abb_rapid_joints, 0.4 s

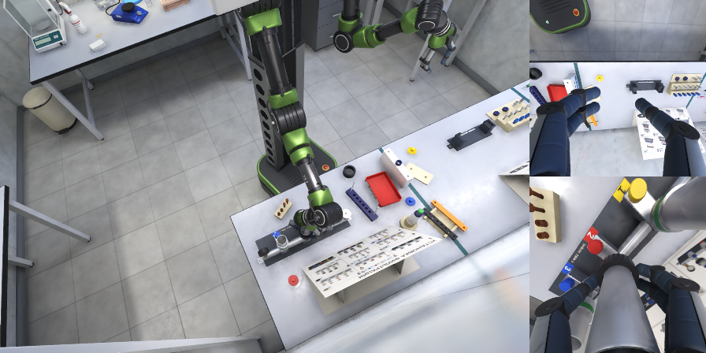R joints 21 29 46 -30 -101 -48, 525 -446 113, 2 0 -100, 87 48 2, 48, tips 0 -33 145, 12 32 146, -12 31 146. L joints 5 -3 135 -38 -98 -129, 448 323 386, 20 6 -98, 34 93 12, 48, tips 0 33 145, 12 -32 147, -12 -32 146. Torso joints 831. Base. Camera 764 -712 1218, -42 24 -87, 65 75 -10
T_ROB_R: MoveAbsJ [20.8,28.9,46.3,-29.5,-100.6,-48.4], vmax, fine, tool0;
T_ROB_R: g_MoveTo 48.1;
T_ROB_R: Set_thumb [0.0,-33.3,145.0];
T_ROB_R: Set_index [11.5,32.5,146.5];
T_ROB_R: Set_middle [-11.5,31.3,146.3];
T_ROB_L: MoveAbsJ [4.7,-2.9,134.8,-37.8,-97.6,-129.1], vmax, fine, tool0;
T_ROB_L: g_MoveTo 48.3;
T_ROB_L: Set_thumb [0.0,33.4,145.4];
T_ROB_L: Set_index [11.5,-31.9,146.7];
T_ROB_L: Set_middle [-11.5,-32.1,146.1];
Set_torso [831.1];
Set_base [0.0,0.0,0.0];

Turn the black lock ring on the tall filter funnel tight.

T_ROB_R: MoveAbsJ [27.3,38.3,29.4,2.9,-107.0,4.5], vmax, fine, tool0;
T_ROB_R: g_MoveTo 33.2;
T_ROB_R: Set_thumb [0.0,-18.9,141.5];
T_ROB_R: Set_index [11.5,22.8,144.5];
T_ROB_R: Set_middle [-11.5,23.1,144.7];
T_ROB_L: MoveAbsJ [4.7,-2.9,134.7,-37.8,-97.6,-129.1], vmax, fine, tool0;
T_ROB_L: g_MoveTo 48.5;
T_ROB_L: Set_thumb [0.0,33.6,145.4];
T_ROB_L: Set_index [11.5,-32.4,146.8];
T_ROB_L: Set_middle [-11.5,-32.9,146.2];
Set_base [0.1,0.1,0.0];
